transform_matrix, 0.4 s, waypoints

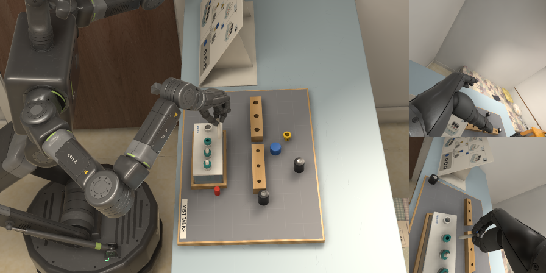R 522 -186 190, 21 -13 -97, 58 82 1, 1, tips 15 39 124, 23 55 125, 6 55 125, -10 42 56, -22 41 51. L 573 214 415, 20 -95 -24, -97 -22 5, 96, tips 15 12 123, 21 -106 124, 4 -106 125, -13 -107 122, -28 -104 102. Base. Camera 559 -1422 1637, -4 63 -77, 100 -2 -7
right matrix: -0.787 0.579 0.213 0.522 0.563 0.816 -0.134 -0.186 -0.251 0.015 -0.968 0.190; gripper: 0.001; thumb: 0.015 0.039 0.124; index: 0.023 0.055 0.125; middle: 0.006 0.055 0.125; ring: -0.010 0.042 0.056; little: -0.022 0.041 0.051
left matrix: 0.104 -0.974 0.199 0.573 -0.224 -0.218 -0.950 0.214 0.969 0.054 -0.241 0.415; gripper: 0.096; thumb: 0.015 0.012 0.123; index: 0.021 -0.106 0.124; middle: 0.004 -0.106 0.125; ring: -0.013 -0.107 0.122; little: -0.028 -0.104 0.102
base: 0.000 0.000 0.000

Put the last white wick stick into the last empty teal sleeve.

right matrix: -0.796 0.572 0.201 0.485 0.559 0.820 -0.121 -0.184 -0.234 0.016 -0.972 0.188; gripper: 0.000; thumb: 0.015 0.048 0.121; index: 0.022 0.049 0.123; middle: 0.006 0.050 0.123; ring: -0.011 0.043 0.056
left matrix: 0.105 -0.974 0.200 0.573 -0.226 -0.219 -0.949 0.214 0.969 0.055 -0.243 0.415
